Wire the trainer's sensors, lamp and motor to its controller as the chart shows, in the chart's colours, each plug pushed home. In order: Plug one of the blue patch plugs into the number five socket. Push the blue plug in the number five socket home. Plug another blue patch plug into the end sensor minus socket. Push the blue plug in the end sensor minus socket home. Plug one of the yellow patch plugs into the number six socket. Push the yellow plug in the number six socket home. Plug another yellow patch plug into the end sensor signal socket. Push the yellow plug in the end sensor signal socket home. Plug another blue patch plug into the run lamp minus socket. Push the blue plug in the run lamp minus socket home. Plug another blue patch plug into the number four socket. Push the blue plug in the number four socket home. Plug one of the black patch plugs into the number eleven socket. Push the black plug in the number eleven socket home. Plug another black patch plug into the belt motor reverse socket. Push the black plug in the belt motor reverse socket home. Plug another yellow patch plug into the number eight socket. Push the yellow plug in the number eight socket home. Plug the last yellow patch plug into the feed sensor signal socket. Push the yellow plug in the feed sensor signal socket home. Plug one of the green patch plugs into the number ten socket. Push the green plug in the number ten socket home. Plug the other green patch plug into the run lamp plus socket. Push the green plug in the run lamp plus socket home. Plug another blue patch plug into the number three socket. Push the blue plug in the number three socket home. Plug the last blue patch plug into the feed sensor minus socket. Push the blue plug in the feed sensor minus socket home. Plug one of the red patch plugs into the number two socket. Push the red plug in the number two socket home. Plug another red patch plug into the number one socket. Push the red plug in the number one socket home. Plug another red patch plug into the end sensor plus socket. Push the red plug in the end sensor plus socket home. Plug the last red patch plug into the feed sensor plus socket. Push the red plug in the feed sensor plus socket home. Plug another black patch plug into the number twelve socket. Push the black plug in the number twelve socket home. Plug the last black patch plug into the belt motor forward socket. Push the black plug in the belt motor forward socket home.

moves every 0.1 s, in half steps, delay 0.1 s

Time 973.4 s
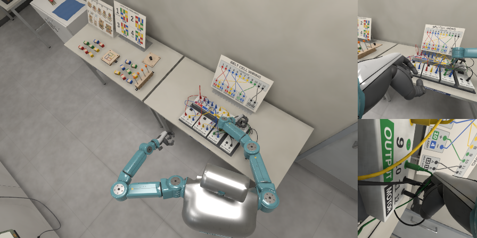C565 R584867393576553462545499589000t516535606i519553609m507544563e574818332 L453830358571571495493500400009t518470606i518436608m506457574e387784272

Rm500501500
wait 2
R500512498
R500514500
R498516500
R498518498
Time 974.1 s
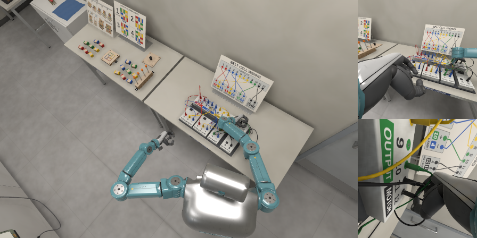C565 R584867393576553462545499589000t516535606i519553609m507545563e573818332 L453830358571571495493500400009t518470606i518436608m506457574e387784272

Rt503510495
R502512500
R498510500
R496510498
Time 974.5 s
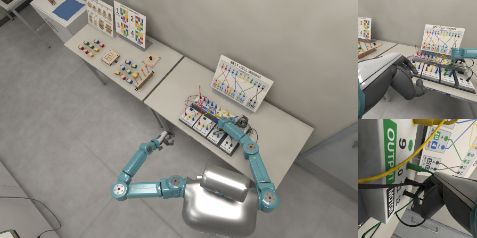C565 R584868393576553462545499589000t516535606i519553609m507545563e572819331 L453830358571571495493500400009t518470606i518436608m506457574e387784272

R497510496
R501510494
hold
R500510496
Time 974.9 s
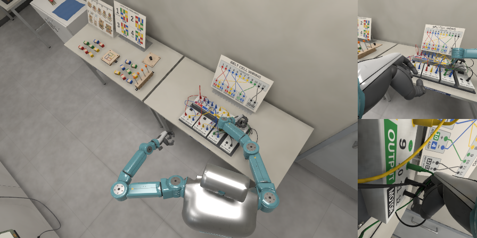C565 R583868393576553462545499589000t516535606i519553609m507545563e573819331 L453830358571571495493500400009t518470606i518436608m506457574e387784272

R500510498
hold
hold
R500504498i503488492
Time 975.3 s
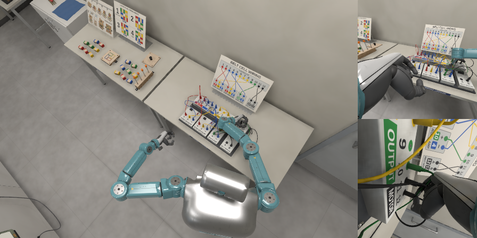C565 R583868393576553462545499589000t516535606i519553609m507545563e572819331 L453830358571571495493500400009t518470606i518436608m506457574e387784272

R500500500500500500500t502505497i501495495m500499503
R498496502t502498499i500506498m500497506
R496492502t501494501i499512499m500500507
R494482503t500493502i498511500m500500505
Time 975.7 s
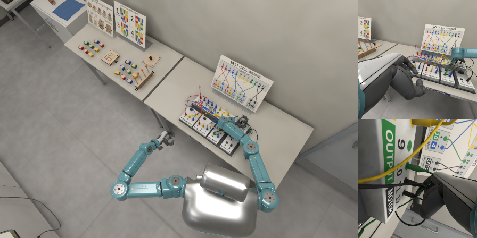C565 R583868393576553462545499589001t518534606i519557607m507543567e573819331 L453830358571571495493500400009t518470606i518436608m506457574e387784272

R489470505t500496501i499508501m499500506
R487460507i500502500
R485456508m500500503
R489472505i500499500
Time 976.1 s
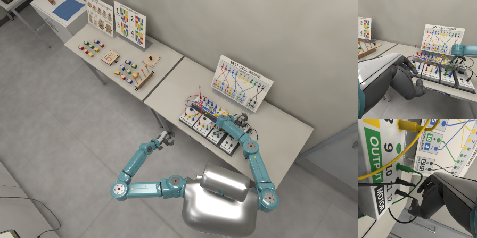C565 R580860395576553462545499589011t518528607i518566608m506543574e571814332 L453830358571571495493500400009t518470606i518436608m506457574e387784272

hold
hold
R502500500
hold
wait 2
